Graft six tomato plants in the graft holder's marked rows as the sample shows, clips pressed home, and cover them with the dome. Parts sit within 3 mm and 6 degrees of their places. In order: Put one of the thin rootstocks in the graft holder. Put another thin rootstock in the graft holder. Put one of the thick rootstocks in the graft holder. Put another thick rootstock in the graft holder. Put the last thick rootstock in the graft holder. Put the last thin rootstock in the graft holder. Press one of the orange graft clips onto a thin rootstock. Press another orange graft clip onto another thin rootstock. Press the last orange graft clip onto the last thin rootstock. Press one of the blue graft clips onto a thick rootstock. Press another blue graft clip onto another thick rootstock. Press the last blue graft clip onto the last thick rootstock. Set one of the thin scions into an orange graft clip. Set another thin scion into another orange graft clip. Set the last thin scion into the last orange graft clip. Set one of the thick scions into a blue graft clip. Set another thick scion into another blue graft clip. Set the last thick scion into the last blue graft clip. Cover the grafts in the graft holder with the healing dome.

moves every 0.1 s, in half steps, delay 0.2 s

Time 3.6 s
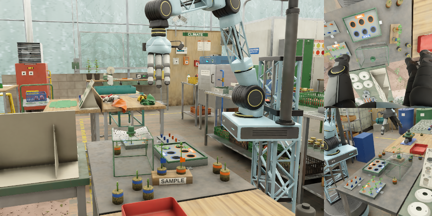C510 R498519535500600500502500400152t500407676i530618663m500590678r470618663e579430614

hold
R503502500t500504500m500497500
R507504500500502500500t500507500m500493500
R516508499500504500500t500510500m500490500
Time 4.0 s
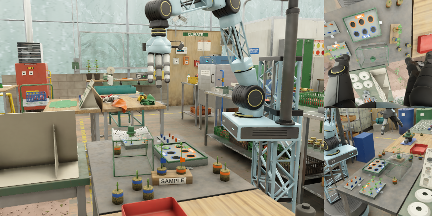C510 R498519535500600500502500400152t500408676i530625657m500590678r470625657e579430614

R523514494500508500500t500510499m500490499
R533522491500510500500t500509499m500490499
R540530491500510500500t500508500m500490500
R546534491500510500500t500507500m500490500
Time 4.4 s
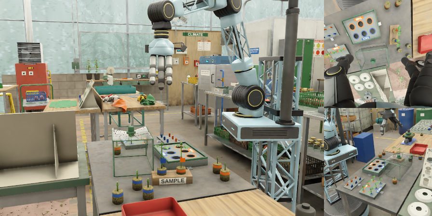C510 R501522534500600500499500400134t500419676i530625657m500577678r470625657e581430614

R547538492500510500500t500506500m500490500
R549540490500510500500t500507500m500489500
R549540490500510500500t500507500m500489500
R547540492500508500500t500508499m500489500
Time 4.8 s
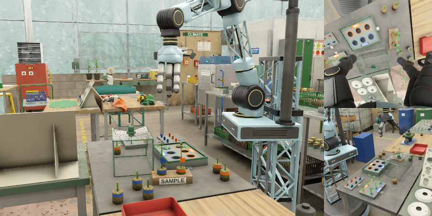C510 R510529532500600500491500400114t500428676i530625657m500565678r470625657e585429614

R546542491498508499500t500509499m500489500
R546542491498508499500t500509500m500489500
R546542491500508500500t500509500m500488500
R544544489500506500500t500509500m500488500
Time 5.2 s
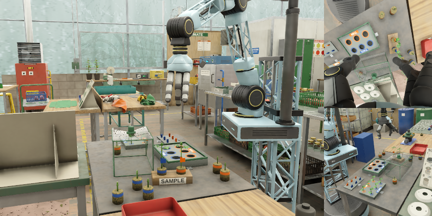C510 R520538530500600500485500401091t500437676i530625657m500551678r470625657e588428614

R544544489500506500500t500509500m500488500
R543544491500508500500t500509500m500495500
R545544492500508500500t500510500m500495500
R546544491498508499500t500511500
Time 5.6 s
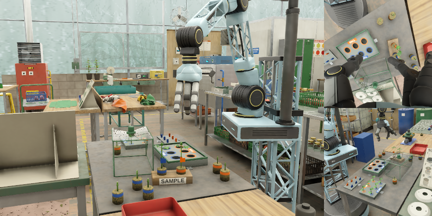C510 R529547528500600500480500402067t500447676i530625657m500537678r470625657e589428613

R543544491498508499500t500512500
R541544490500508500500t500501500m500498500
R543546491500508500500t500502500i500497502m500493499r500497502
R543546491500508500500t500502500i500500501m500499500r500500501
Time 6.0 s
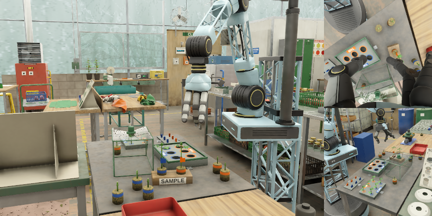C510 R538556526500600500474500403052t500458676i530625657m500534678r470625657e590428611

R542548493498508499500t500505500m500501500
R540548491498510499500t500505500i500502499r500502499
R540548491500510500500t500501500m500501500
R540548491500512500500t500503499i500497502m500495499r500497502
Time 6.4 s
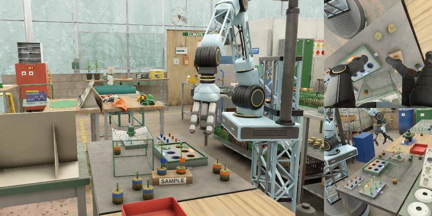C510 R547566524500600500468500405048t500461676i530624657m500532678r470624657e588429608

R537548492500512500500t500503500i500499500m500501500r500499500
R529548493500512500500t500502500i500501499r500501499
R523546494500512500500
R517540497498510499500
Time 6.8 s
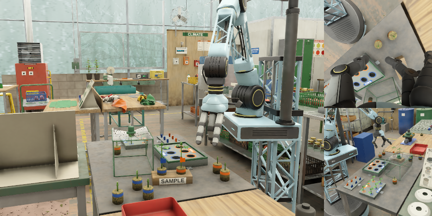C510 R554576522500600500460500408044t500464676i530623658m500531677r470623658e586430604

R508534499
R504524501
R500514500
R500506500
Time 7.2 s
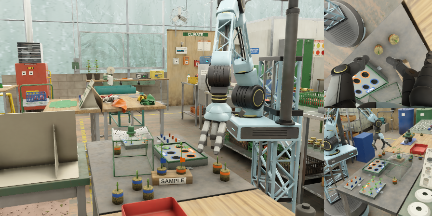C510 R557584522500600500455500411046t500464676i530625657m500533678r470625657e583432599

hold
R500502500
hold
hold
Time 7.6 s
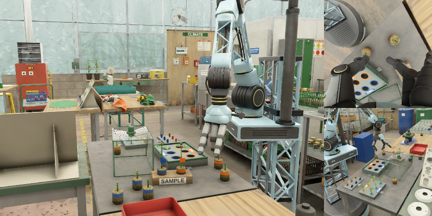C510 R557586522500600500455500411046t500464676i530625657m500533678r470625657e582433598

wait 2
R503496510500510500500
R507492522500520500500
R513486541500526500500
R515484552500528500500
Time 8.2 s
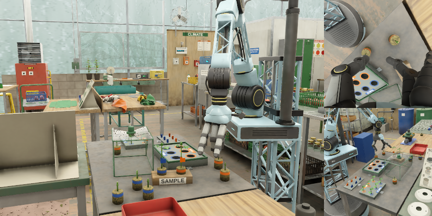C510 R557586522500600500453500411046t500464676i530625657m500533678r470625657e582433598

R516492548500526500500
R512504535500522500500
R506514519
R501516506
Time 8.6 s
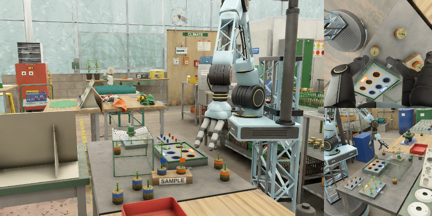C510 R560583531500600499438499422046t500464676i530625657m500533678r470625657e590429604

R500512500
hold
hold
hold
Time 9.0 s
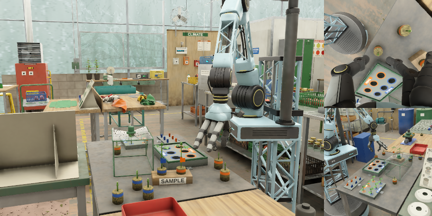C510 R561586533500600499434500425046t500464676i530625657m500533678r470625657e589430604

hold
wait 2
R500518500
R500538500
R498556499
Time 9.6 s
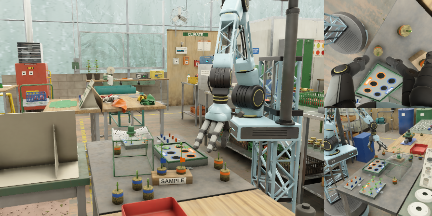C510 R561586533500600499434500425046t500464676i530625657m500533678r470625657e589430604

R500558500
R502550501
R502534501
R499516502
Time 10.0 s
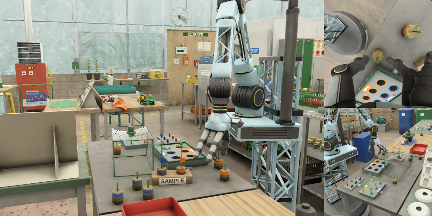C510 R561597533500600500434500425046t500464676i530625657m500533678r470625657e583433597

R499504502
R500500500
hold
Rt500502500m500499500
R500502500t500505500m500496500
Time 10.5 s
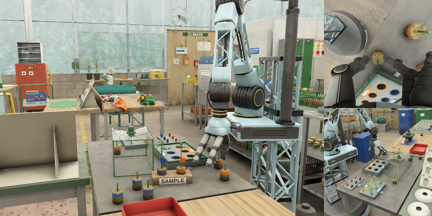C510 R561600533500600499434500425046t500464676i530625657m500533678r470625657e580435594

hold
Rt500505500m500496500
Rt500505500m500496500
Rt500505500m500496500
Rt500505500m500496500
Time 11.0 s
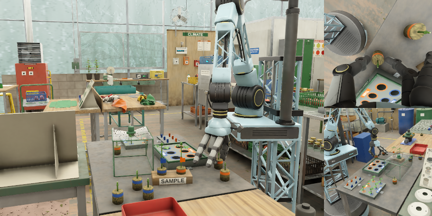C510 R561601533500600499434500425037t500469676i530625657m500529678r470625657e580435594

Rt500501500m500499500
Rt500503499i500497503m500494498r500497503
Rt500506498i500493506m500490497r500493506
Ri500493506m500490497r500493506
Rt500507498i500492506m500489497r500492506
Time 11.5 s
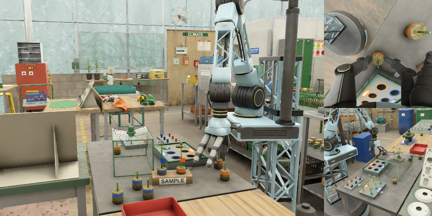C510 R561601533500600499434500425032t500472676i530625657m500527678r470625657e580435594

R499498502i500492506r500492506
R499484502t500507498i500492506m500489497r500492506
R497466505500504500500i500492505r500492505
R482444519500512500500t500508498i500492505r500492505
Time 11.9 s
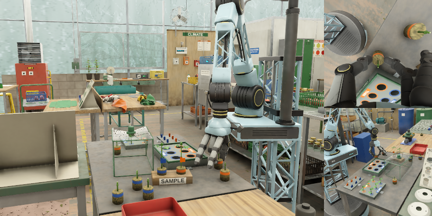C510 R561601533500600499434500425030t500472676i530615665m500526678r470615665e580435594

R464434538500520500500i500492505m500489497r500492505
R444438559500528500500i500492505r500492505
R432452572501530498500
R423468578503530500500
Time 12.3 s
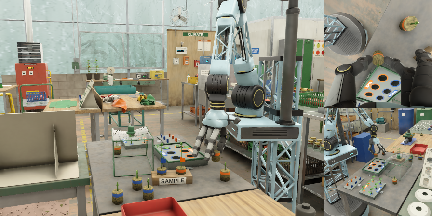C510 R557591537500600499428499430030t500473676i530605671m500526678r470605671e586431602

R419476580503530500500
R423486583502530501500
R424496581500532500500
R433516571502530501500
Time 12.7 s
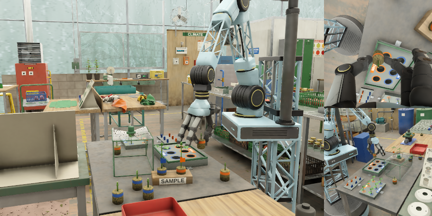C510 R542583552501600500415500447030t500473676i530600675m500526678r470600675e590428612

R449530552502526501500
R473536528502516501500
R490530510
R499520502
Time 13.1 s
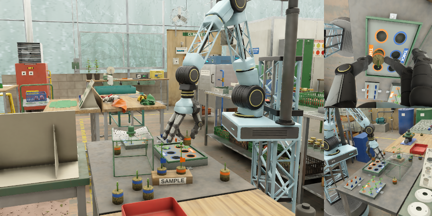C510 R529585566501600499406500466030t500473676i530599675m500526678r470599675e586428615

hold
hold
hold
hold
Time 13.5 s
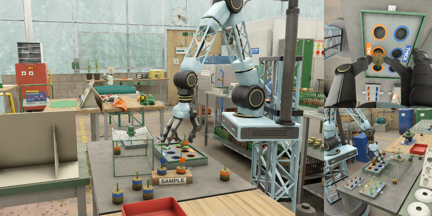C510 R527590567500600500405500468030t500473676i530599675m500526678r470599675e582430613

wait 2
R498506499502500501500
R500512497503500502500
R500518497
R500520500
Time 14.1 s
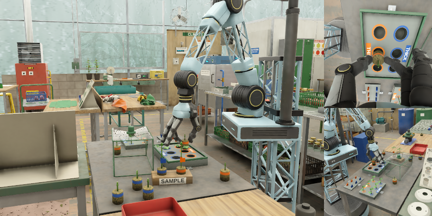C510 R527590567500600500405500468030t500473676i530599675m500526678r470599675e582430613

R500524503
R500528500
R500524500
R500516500
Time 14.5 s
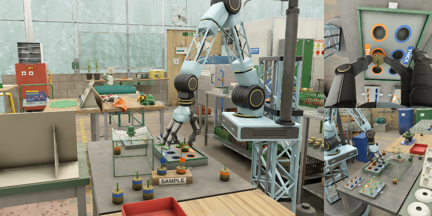C510 R527594567499600501405500468030t500473676i530599675m500526678r470599675e578431610

hold
R500504500
hold
hold
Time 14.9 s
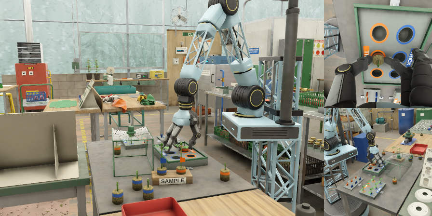C510 R527598567499600501405500468030t500473676i530599675m500526678r470599675e575433609

hold
Rt500505499m500491498
R500502500t500502499m500497499
Rt500499500m500501500
hold
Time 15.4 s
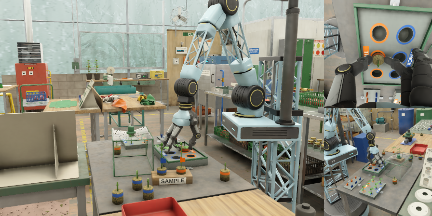C510 R527598567499600501405500468030t500473676i530599675m500526678r470599675e575433608

Rt500499500
Rt500499500m500501500
Rt500497500m500503500
R502496501t500492500i500508495m500506500r500508495
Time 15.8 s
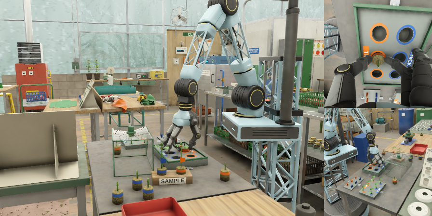C510 R527599567499600501405500468033t500471676i530599675m500528678r470599675e575433608

R502484501t500494500i500514491m500505500r500514491
R503466500i500519487m500503500r500519487
R515446493500496500500i500515489r500515489
R533432484500492500500i500511491r500511491
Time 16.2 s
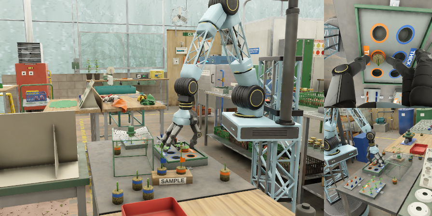C510 R527597567499600501405500468045t500465676i530609669m500533678r470609669e576432609

R559434468500486500500i500507495r500507495
R578448455498480499500
R586466440500476497500
R583478431500478497500
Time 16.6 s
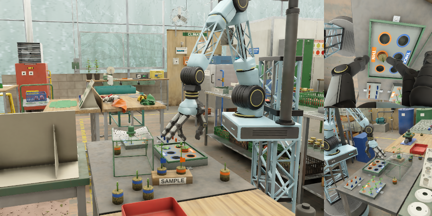C510 R536584563499600501408499462046t500464676i530624658m500534678r470624658e589428614

R576488419500480497500i500501499r500501499
R568494411500480497500
R558500404500480497500
R547502398498480499500i500502498r500502498
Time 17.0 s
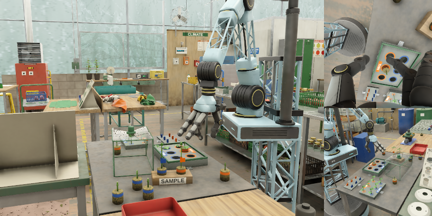C510 R552580548499600501415500448046t500464676i530623658m500534678r470623658e597426614

R535506395498482499500
R524508392498486499500
R511512390498490499500
R503514392
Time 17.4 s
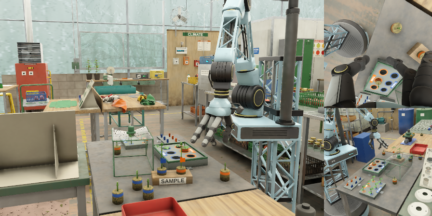C510 R561580527500600501422500437046t500464676i530623659m500534678r470623659e592429605

R495520409
R491524430
R491524460
R496520485
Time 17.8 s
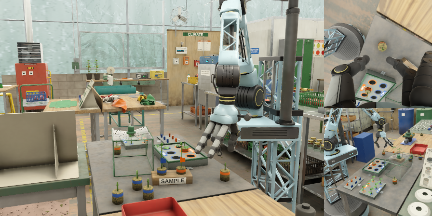C510 R561584507500600501424501435046t500464676i530623659m500534678r470623659e583435590

R498514499
hold
hold
hold
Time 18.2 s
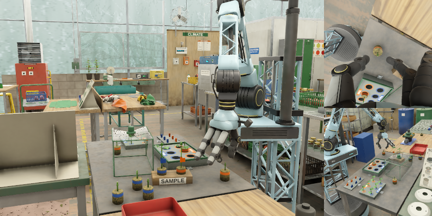C510 R561587503500600500424500435046t500464676i530623659m500534678r470623659e580438585

hold
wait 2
R502516501t500502500i500502498m500498500r500502498
R504534501t500505499i500500499m500493499r500500499
R504550501t500501500i500502498m500499500r500502498
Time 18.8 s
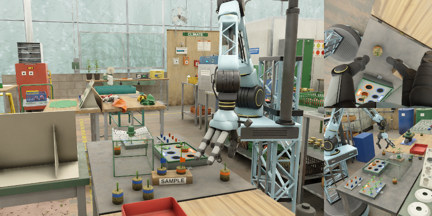C510 R561587503500600500424500435046t500464676i530623659m500534678r470623659e580438585

R503552500i500505496r500505496
R502544501i500503497m500502500r500503497
R500530500i500503497m500501500r500503497
R499514502
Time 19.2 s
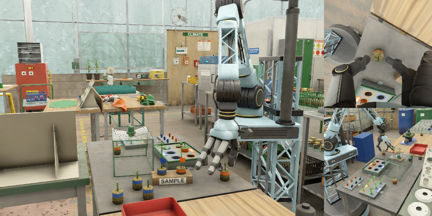C510 R561597503500600500424500435042t500466676i530623658m500531678r470623659e577442580

hold
hold
hold
R500502500t500504500m500497500
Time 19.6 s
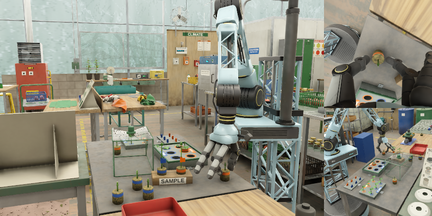C510 R561600503500600500424500435042t500466676i530624657m500532678r470624657e576443577

Rt500505500m500495500
R500502500t500505500
Rt500505500m500495500
Rt500505500m500495500
Rt500501500m500498500
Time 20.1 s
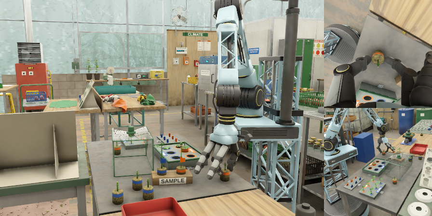C510 R561600503500600500424500435034t500470676i530624657m500528678r470624657e575443577

Rt500503499i500497503m500494498r500497503
Rt500506497i500493506m500489496r500493506
Rt500508497m500489496
R500498500t500509498i500492506m500488497r500492506
R500484503t500508498i500492506r500492506
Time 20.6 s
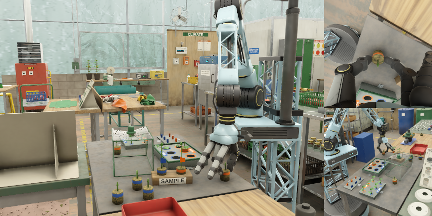C510 R561600503500600500424500435031t500472676i530622660m500526678r470622660e575443577

R503470510500502500500i500492506r500492506
R508458537500508500500i500492505r500492505
R512454567500514500500i500492505r500492505
R508456593498516499500i500492505m500488496r500492505
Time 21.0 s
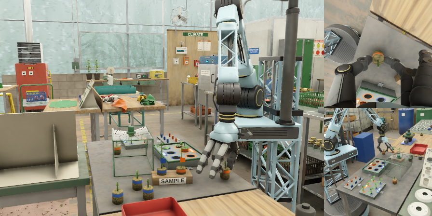C510 R561598504500600500424500435030t500472676i530612667m500526678r470612667e577442579

R500464605500518500500i500492505r500492504
R482472609501520498500
R467476606501520498500
R444480600501520498500i500499500r500495502
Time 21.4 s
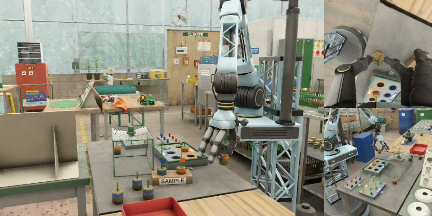C510 R563589521500600499417499443030t500472676i530602673m500526678r470602673e585433594

R428484589503518500500
R411490572503518500500
R403498559502520501500i500498501
R410508542502518501500
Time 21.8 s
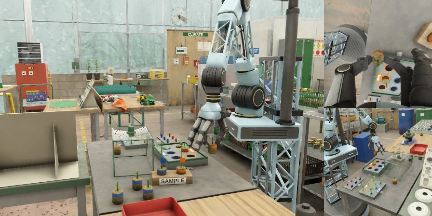C510 R553585541500600499410500455030t500472676i530599675m500526678r470596676e590429607

R426516526502516501500
R456520511
R481522503
R497514500
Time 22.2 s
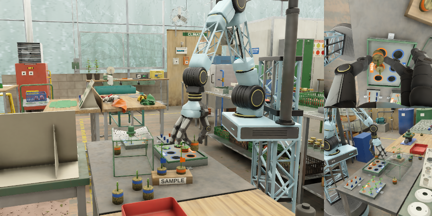C510 R535586550501600500406500467030t500472676i530597676m500526678r470595676e584430608

R500508500500500500500
hold
hold
hold
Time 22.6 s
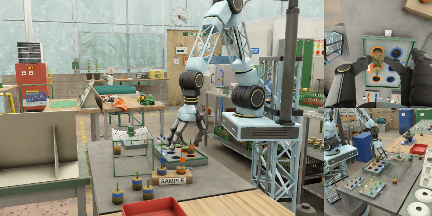C510 R532589551500600500405500468030t500472676i530597676m500526678r470595676e580431607

hold
hold
R502504501
R500512503
R500520503
